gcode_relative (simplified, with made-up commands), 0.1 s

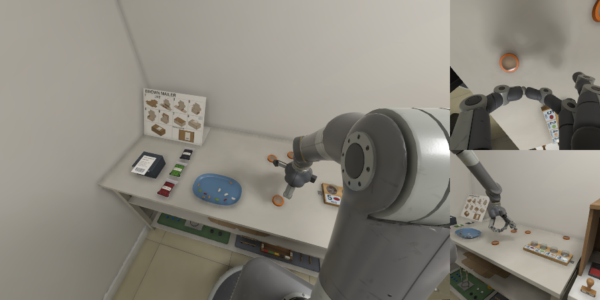R 490 115 98, 10 -8 -99, 99 -13 11, 3, tips 0 -16 158, 30 100 174, 0 10 161, -30 100 174. Base. Camera 10 195 764, 60 33 -73, 48 -88 0

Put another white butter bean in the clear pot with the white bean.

G91 G1 X5.2 Y-23.4 Z-0.2 A-0.3 B-0.4 C2.7 S0.0
